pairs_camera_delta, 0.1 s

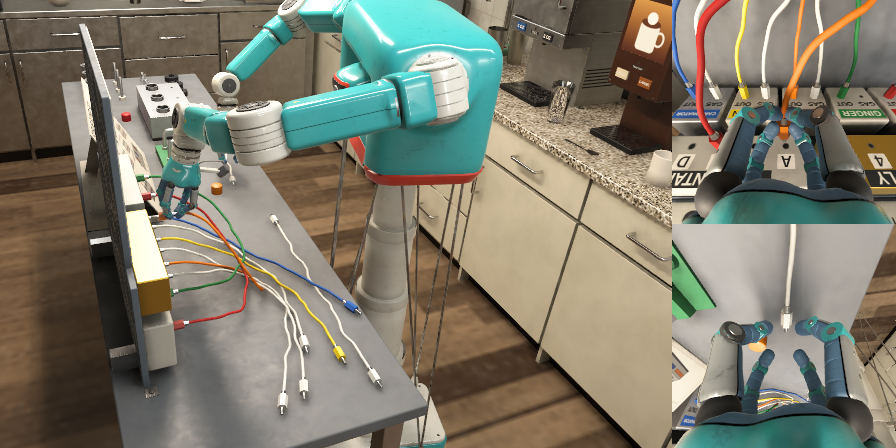R -314 -195 1821, 0 95 31, 87 15 -46, 37, tips 0 -25 123, 25 0 123, 0 25 123, -25 0 123. L -351 -26 1338, -28 87 42, 90 39 -20, 12, tips 0 10 122, 10 0 122, 0 -16 123, -16 0 123. Base. Camera 881, 6 -85 -52

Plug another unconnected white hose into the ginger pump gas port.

R: position x=+0 y=+3 z=+2 rotation rx=+0.0 ry=+0.1 rz=+0.1 grip=+1 thumb thumb_x=+0 thumb_y=+0 thumb_z=+0 index index_x=+1 index_y=+0 index_z=+0 middle middle_x=+0 middle_y=+1 middle_z=+0 ring ring_x=+0 ring_y=+0 ring_z=+0 | L: position x=-1 y=+0 z=-1 grip=-12 thumb thumb_x=+0 thumb_y=-17 thumb_z=-11 index index_x=-24 index_y=+0 index_z=-17 middle middle_x=+0 middle_y=+27 middle_z=-18 ring ring_x=+28 ring_y=+0 ring_z=-18 | base forward=+0 left=+0 turn_left=+0.0
